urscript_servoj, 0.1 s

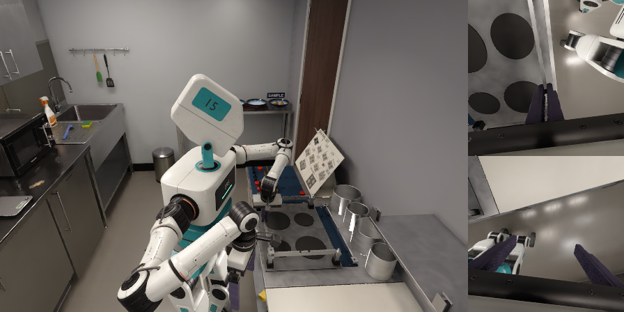R joints 114 74 -81 120 -67 113 -128, 329 -330 311, 0 0 -100, 0 -100 0, 128. L joints 88 45 -98 138 -91 98 27, 259 207 108, -11 24 -97, -92 -40 0, 6. Torso joints 400. Base. Camera 506 -867 1046, -31 82 -47, 94 35 -1
servoj([1.9839, 1.2875, -1.4205, 2.0984, -1.1707, 1.9712, -2.2386]) # right
rq_move(0) # right
servoj([1.5339, 0.7785, -1.7116, 2.4029, -1.5911, 1.7108, 0.4731]) # left
rq_move(244) # left
set_torso([0.400])
set_base([0.000, 0.000, 0.0000])

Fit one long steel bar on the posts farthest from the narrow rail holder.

servoj([1.5261, 0.7748, -1.7177, 2.4035, -1.6025, 1.7083, 0.4780]) # left
rq_move(255) # left
